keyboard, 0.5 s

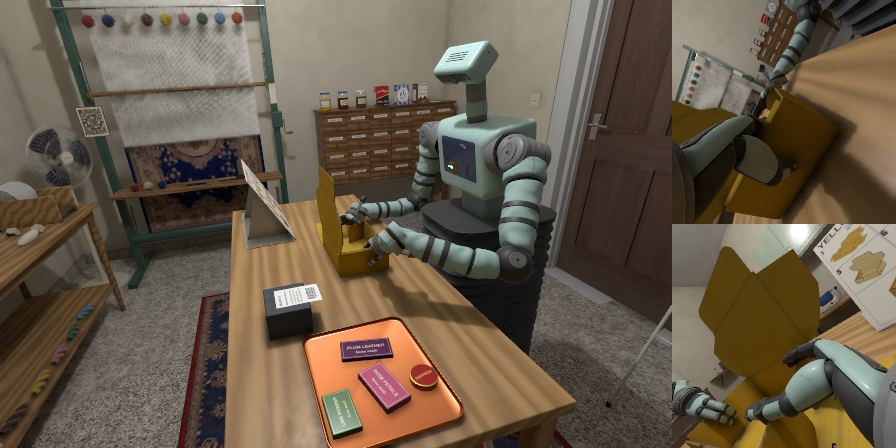R 15 497 1149, 25 0 -97, -96 -11 -25, 72, tips 23 -2 105, 18 82 106, 7 84 105. L 75 535 945, -31 93 21, 17 27 -95, 7, tips 12 -33 102, 15 -52 105, 3 -52 105. Base. Camera 576, -2 39 92, 100 6 0

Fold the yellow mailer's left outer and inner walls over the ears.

R> x1 L> f5 w1 k15 q4 l4 x7 thumb -1 5 3 index 0 -4 1 middle 0 -2 0
